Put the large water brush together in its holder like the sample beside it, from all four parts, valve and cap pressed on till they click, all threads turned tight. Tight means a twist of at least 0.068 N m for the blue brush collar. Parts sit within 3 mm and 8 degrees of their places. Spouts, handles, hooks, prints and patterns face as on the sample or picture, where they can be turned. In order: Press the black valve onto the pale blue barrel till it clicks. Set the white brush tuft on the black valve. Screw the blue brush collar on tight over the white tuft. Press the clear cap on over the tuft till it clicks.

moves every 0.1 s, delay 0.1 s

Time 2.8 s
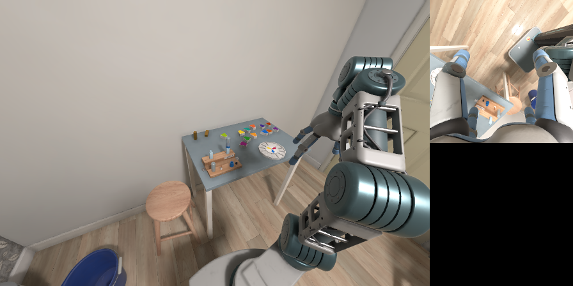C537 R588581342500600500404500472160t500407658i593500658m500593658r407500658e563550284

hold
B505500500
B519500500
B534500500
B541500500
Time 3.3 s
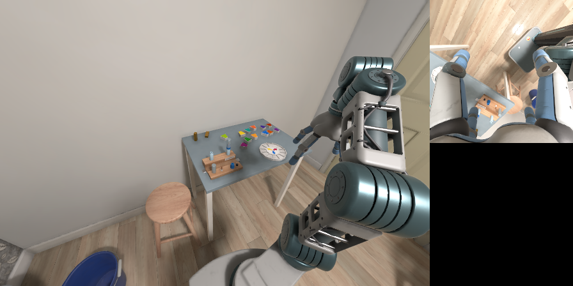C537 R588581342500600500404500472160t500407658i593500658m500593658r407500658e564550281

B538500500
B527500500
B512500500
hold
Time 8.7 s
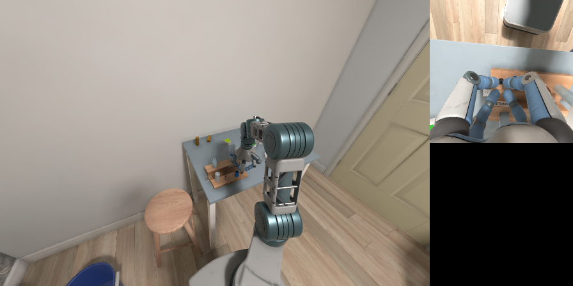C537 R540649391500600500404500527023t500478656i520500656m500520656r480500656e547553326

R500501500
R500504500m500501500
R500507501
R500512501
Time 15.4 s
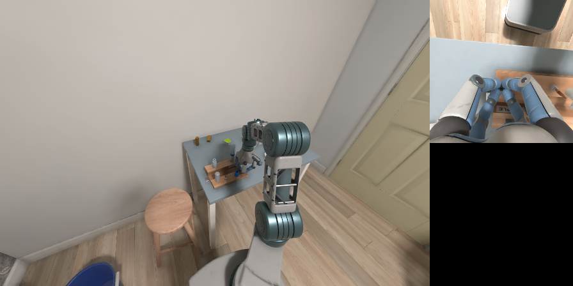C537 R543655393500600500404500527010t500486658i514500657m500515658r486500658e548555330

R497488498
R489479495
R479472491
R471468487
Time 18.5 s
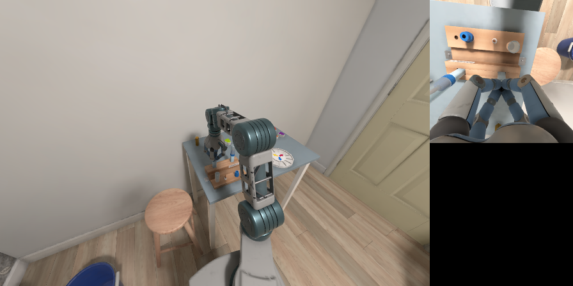C537 R500635399500600501404500527007t500488656i513500656m500513657r487500656e527555334

R501509500
R501512500
R500513500
R500515500
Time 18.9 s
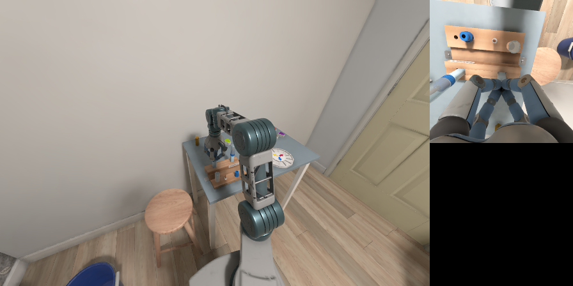C537 R500637399500600501404499527007t500488656i513500656m500513656r487500656e527555335

hold
hold
hold
R500508500
R500504500
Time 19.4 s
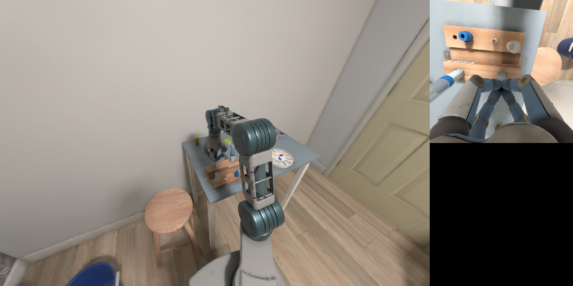C537 R500637399500600501404499527006t500488656i513500656m500513656r487500656e527555335

R500501500
R501499500
R501499500i477500485
hold
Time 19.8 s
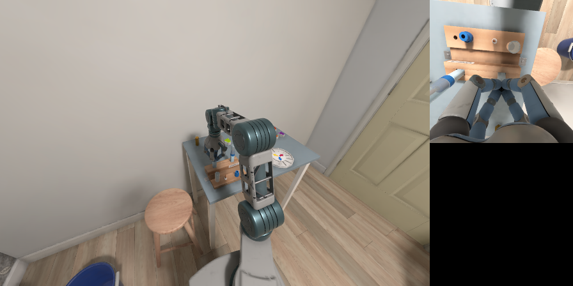C537 R500636399500600500404500527007t500488656i513500656m500513656r487500656e527555334

hold
Rt500512494i482500490m500482490r518500490
Rt500504498i494500497m500494497r506500497
Rt500499500i501500500m500501500r499500500
Rt500497500i503500500m500503500r497500500
Rt500495500i505500500m500505500r495500500
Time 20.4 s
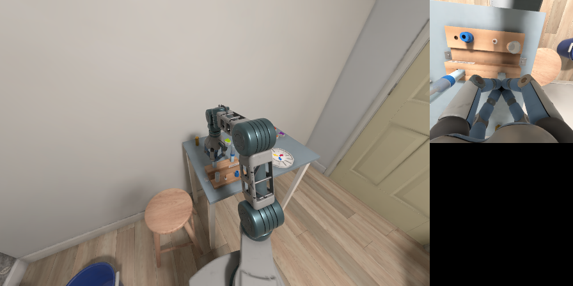C537 R500636399500600500404500527010t500486657i515500657m500515657r485500657e527555334

Rt500490500i510500500m500509500r491500500
Ri508500500
Rm500505500
hold
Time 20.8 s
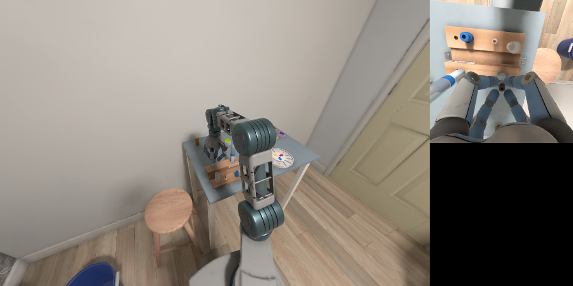C537 R500636399500600500404500527027t500477657i523500657m500523657r477500657e527555334

hold
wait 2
R500494500500502500500
R501489498500504500500
R508488489500506500500
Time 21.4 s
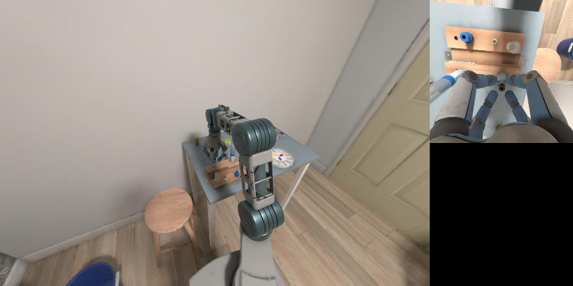C537 R500635399500600500404500529029t500476657i524500657m500524657r476500657e527555333

R518492479500508500500
R526502471500509500500
R528514468500510500500e524493474
R523524473499509500500
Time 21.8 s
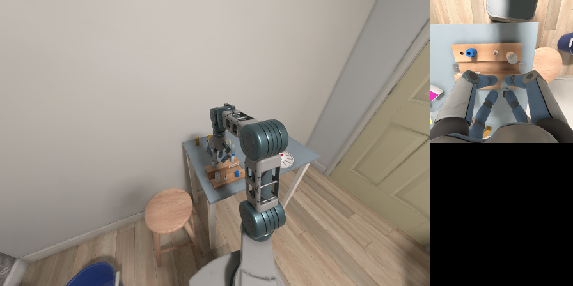C537 R508634389500600501409500541029t500476657i524500657m500524657r476500657e536551322

R519527479499509500500
R511522487500507500500
R506514492500504500500
R503507496
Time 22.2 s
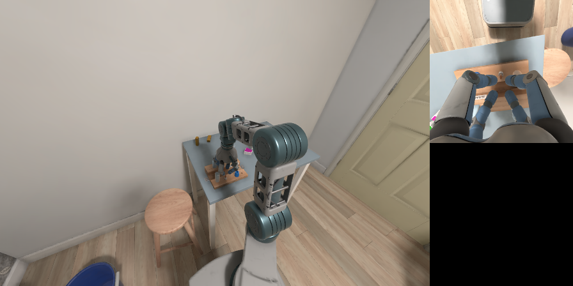C537 R515644381500600501414500551029t500476657i524500657m500524657r476500657e539551319

hold
hold
hold
hold
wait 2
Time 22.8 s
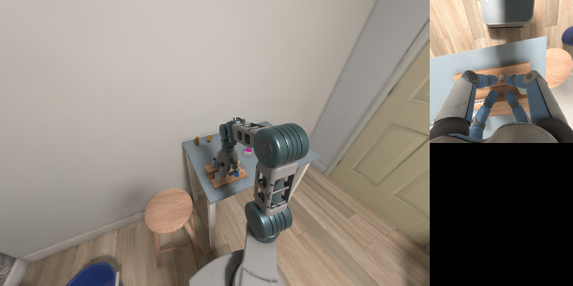C537 R516645381500600500414500551029t500476657i524500657m500524657r476500657e539551319

R500504500
R499509500
R499517500
R500521500
R500518501
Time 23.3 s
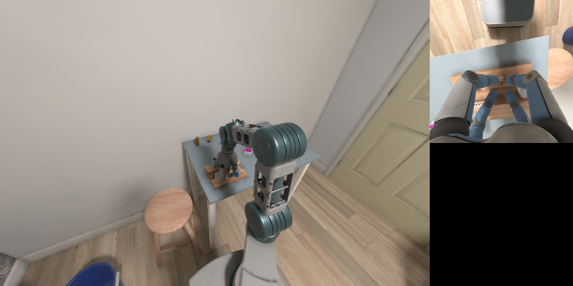C537 R515650381500600500414500551029t500476657i524500657m500524657r476500657e538551322

R500512500
R500506500
hold
hold
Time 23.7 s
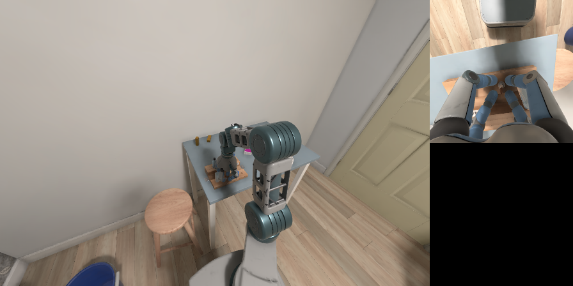C537 R515655381500600500414500551029t500476657i524500657m500524657r476500657e537552323

hold
Rt500504500i497500500m500496500r504500500
hold
Rt500504500i497500500m500496500r504500500
Rt500504500i496500500m500496500r504500500
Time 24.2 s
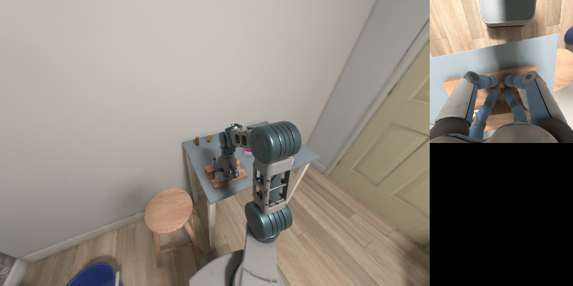C537 R515655381500600500414500551022t500479657i522500657m500520657r479500657e537552323

Rt500504500m500496500r504500500
Rt500504500i496500500m500496500r504500500
Rt500504500i496500500m500496500r504500500
Rt500504500m500496500r504500500
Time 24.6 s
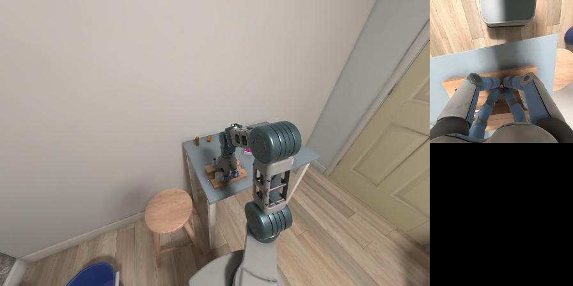C537 R515655381500600500414500551013t500484657i517500657m500516657r484500657e537552323

Rt500504500i496500500m500496500r504500500
Rt500504500i496500500m500496500r505500500
Rt500504500m500496500r505500500
Rt500505500i496500500m500495500r505500500
